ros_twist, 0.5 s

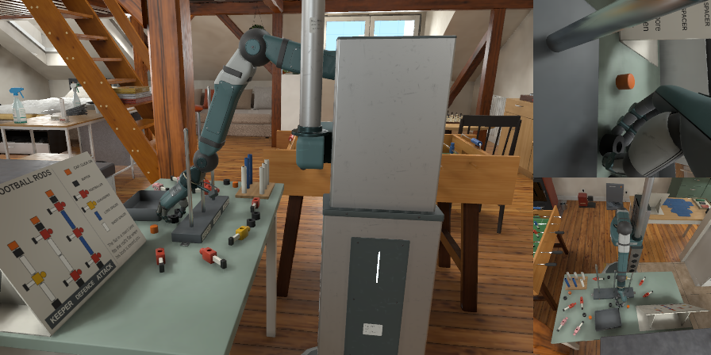R 113 609 20, 48 19 -86, -57 81 -14, 20, tips 15 28 124, 21 64 125, 4 63 125. Base. Camera -1024 140 504, 95 14 -28, 14 -99 0

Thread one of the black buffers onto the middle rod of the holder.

twist: {linear: {x: -0.001, y: 0.000, z: 0.088}, angular: {x: 0.00, y: 0.00, z: 0.00}}
gripper: {position: 0.006}
thumb: {thumb_x: 0.000, thumb_y: -0.006, thumb_z: 0.002}
index: {index_x: 0.000, index_y: 0.003, index_z: 0.002}
middle: {middle_x: 0.000, middle_y: 0.000, middle_z: 0.000}
cmd_vel: {linear: {x: 0.000, y: 0.000}, angular: {z: 0.000}}
